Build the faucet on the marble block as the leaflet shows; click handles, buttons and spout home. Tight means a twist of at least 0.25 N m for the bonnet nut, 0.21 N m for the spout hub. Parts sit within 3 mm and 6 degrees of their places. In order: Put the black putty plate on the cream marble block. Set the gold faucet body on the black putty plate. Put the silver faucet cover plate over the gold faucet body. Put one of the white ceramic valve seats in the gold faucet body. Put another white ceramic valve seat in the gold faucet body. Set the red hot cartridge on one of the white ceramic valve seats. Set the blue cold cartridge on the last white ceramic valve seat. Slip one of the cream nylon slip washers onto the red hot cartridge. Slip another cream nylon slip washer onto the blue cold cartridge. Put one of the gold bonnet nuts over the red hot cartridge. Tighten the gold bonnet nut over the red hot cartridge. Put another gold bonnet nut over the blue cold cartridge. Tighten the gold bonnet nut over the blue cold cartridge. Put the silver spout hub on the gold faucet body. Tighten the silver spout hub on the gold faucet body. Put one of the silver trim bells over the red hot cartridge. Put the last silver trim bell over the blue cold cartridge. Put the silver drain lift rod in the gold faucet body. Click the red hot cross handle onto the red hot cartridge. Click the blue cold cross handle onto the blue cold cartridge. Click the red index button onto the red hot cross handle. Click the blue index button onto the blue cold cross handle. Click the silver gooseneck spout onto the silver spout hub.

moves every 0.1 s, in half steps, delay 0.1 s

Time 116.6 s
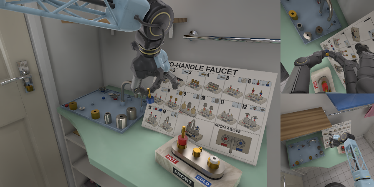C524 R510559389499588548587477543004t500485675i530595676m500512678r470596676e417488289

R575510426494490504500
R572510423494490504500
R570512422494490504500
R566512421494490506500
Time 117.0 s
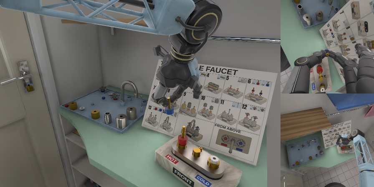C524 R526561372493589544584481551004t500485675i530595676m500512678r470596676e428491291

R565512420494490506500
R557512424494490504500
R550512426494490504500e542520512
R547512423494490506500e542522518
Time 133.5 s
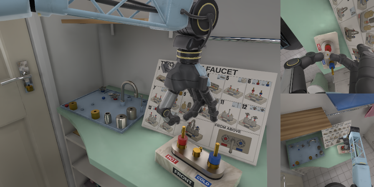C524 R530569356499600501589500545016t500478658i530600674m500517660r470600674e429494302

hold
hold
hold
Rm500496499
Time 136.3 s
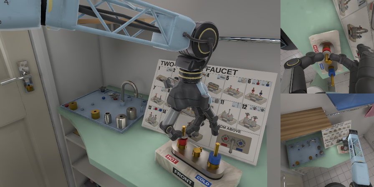C524 R531581356500600500589500545015t500478658i530600674m500517660r470600674e430494303

R498508499
hold
R500500500
hold
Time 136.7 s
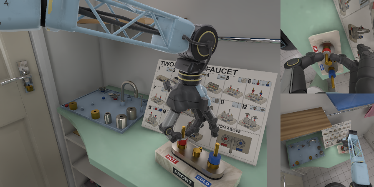C524 R531582356500600500589500545015t500478658i530600674m500517660r470600674e430494303

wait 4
Rt500502499m500498499
Rt500499500m500499500
Rm500501500
hold
Rt500498500m500502500
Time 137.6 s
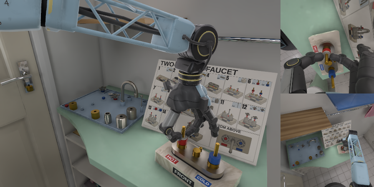C524 R531582356500600500589500545016t500478658i530600674m500517660r470600674e430494303

Rt500498500m500503500
Rt500494500i500502499m500507500r500502499
Rt500495500i500513492m500509500r500513493
Rt500497500i500516490m500506500r500516490
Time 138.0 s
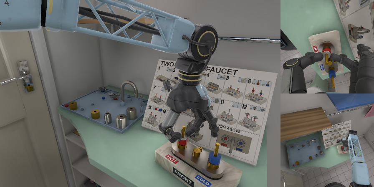C524 R531582356500600500589500545024t500474658i530601674m500522660r470601673e430494303

Rt500500501i500516489m500502500r500516489
R500490500t500501500i500512490m500499500r500512490
R500476500i500509493r500509493
R494468506
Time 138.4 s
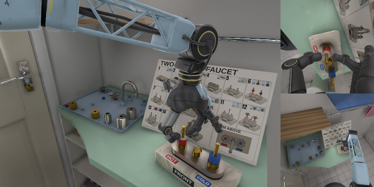C524 R531580356500600500589500545029t500473658i530620661m500525660r470620661e430494303

R482474517r500503498
R465484530500504500500i500501499r500501499
R448492542500506500500
R434498554501508498500
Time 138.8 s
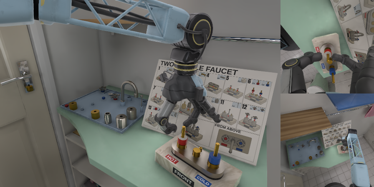C524 R527576359500600500590500544028t500473658i530624657m500525660r470625657e428493303

R423502561501508498500r500503497
R417504561501508498500
R417506561501508498500
R415506560500508500500
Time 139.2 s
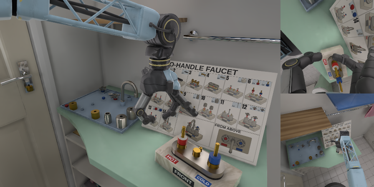C524 R509576373502600500593498537028t500473658i530625657m500525660r470622659e418490301

R415508560500508500500
R415510560503508499500
R415508560503508499500
R415510560500508500500
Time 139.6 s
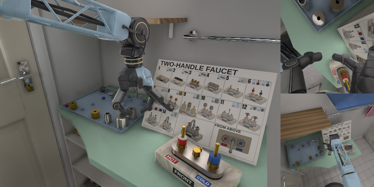C524 R490578386504600500595496531028t500473658i530625657m500525660r470622659e412489301

R416512563500508500500
R418512563500508500500
R420512564502508501500
R420514568503508499500
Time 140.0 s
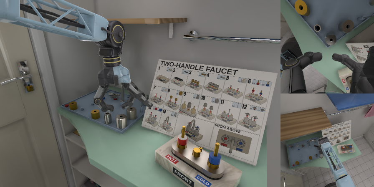C524 R472581400504600500597496525028t500473658i530625657m500525660r470622659e409490305

R423514567501508498500
R426516570500508500500
R429516573502508501500
R432516578502508501500
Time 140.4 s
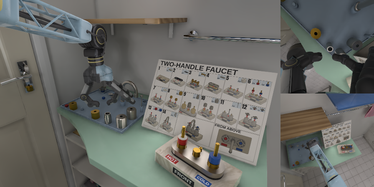C524 R455584415505600500598495519028t500473658i530625657m500525660r470622659e407492313

R435516582502510501500
R444518585502510501500
R454516586502508501500
R463516591501508503500
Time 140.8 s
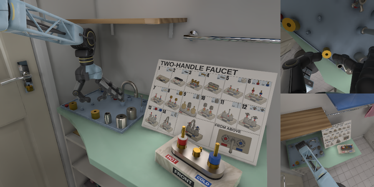C524 R442587433505600500599495512028t500473658i530625657m500525660r470622659e406498327

R474516597501510503500
R488512599501510503500
R504510596501508503500
R520504593501508503500
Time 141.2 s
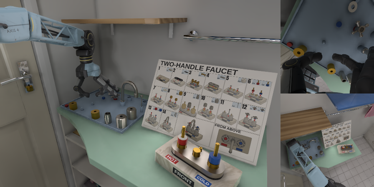C524 R438590454504600499600496504028t500473658i530625657m500525660r470622659e408510346

R533500591503510503500
R540496583503508503500
R544494571503508503500
R543494561
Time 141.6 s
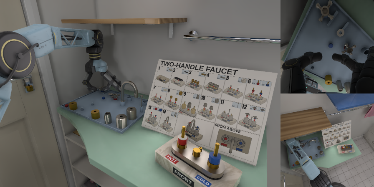C524 R443590471502600499600498499028t500473658i530625657m500525660r470622659e413523360

R538496551502504501500
R535500541501504503500
R528508530501504503500
R519514519
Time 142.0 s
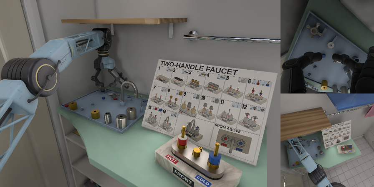C524 R451589483500600500600500495028t500473658i530625657m500525660r470622659e420542374

R508508509
hold
R503498499
hold
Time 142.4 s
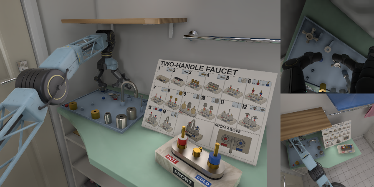C524 R453591485499600500600501494028t500473658i530625657m500525660r470622659e422549377

hold
hold
R504510499500502500500
R505522497
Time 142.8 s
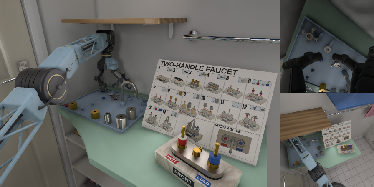C524 R454592485500600500600500493028t500473658i530625657m500525660r470622659e422548377

R503520497
R501514498
R501524498
R501534498
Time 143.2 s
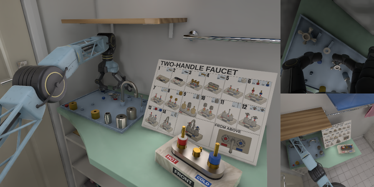C524 R454597485499600500600501493028t500473658i530625657m500525660r470622659e422546376

R500530500
R500522500
R500514500
R500506500
